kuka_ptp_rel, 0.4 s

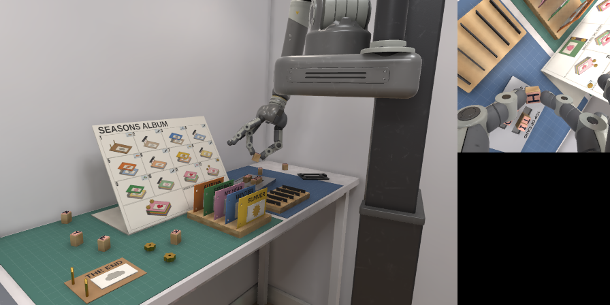R joints 65 47 10 127 29 31 -131, 335 -201 950, 19 43 -88, 82 42 38, 17, tips 0 -22 175, 30 95 175, 0 18 178, -30 102 174. Torso joints 957. Base. Camera -97 837 1176, 46 -87 -20, -88 -47 1

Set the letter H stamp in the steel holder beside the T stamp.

PTP_REL {A1 -9.59, A2 4.05, A3 -3.36, A4 -4.07, A5 10.34, A6 -13.03, A7 25.69}
GRIP(2.3)
